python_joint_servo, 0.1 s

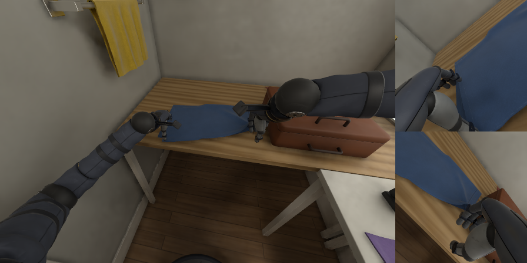R joints 129 41 -122 122 -106 64 -104, 506 -148 953, 1 -10 -100, 99 12 0, 31, tips 15 23 124, 21 69 125, 4 70 125, -12 71 122, -28 73 109. L joints 41 36 -39 107 19 -74 43, 630 199 840, 29 0 -96, -96 1 -29, 93, tips 14 7 124, 21 -101 125, 4 -101 125, -13 -101 122, -28 -101 104. Torso joints 580. Base. Head 6 43. Camera 132 8 1296, 73 7 -68, 10 -100 0
right.servo_j([2.251, 0.714, -2.128, 2.127, -1.855, 1.114, -1.822])
right.gripper.move(0.031)
right.move_thumb(0.015, 0.023, 0.124)
right.move_index(0.021, 0.069, 0.125)
right.move_middle(0.004, 0.070, 0.125)
right.move_ring(-0.012, 0.071, 0.122)
right.move_little(-0.028, 0.073, 0.109)
left.servo_j([0.713, 0.632, -0.677, 1.871, 0.330, -1.286, 0.748])
left.gripper.move(0.093)
left.move_thumb(0.014, 0.007, 0.124)
left.move_index(0.021, -0.101, 0.125)
left.move_middle(0.004, -0.101, 0.125)
left.move_ring(-0.013, -0.101, 0.122)
left.move_little(-0.028, -0.101, 0.104)
torso.move(0.580)
base.move(0.000, 0.000, 0.000)
head.move(0.098, 0.752)

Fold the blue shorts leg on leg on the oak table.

right.move_thumb(0.015, 0.024, 0.124)
left.servo_j([0.691, 0.632, -0.679, 1.865, 0.313, -1.258, 0.757])
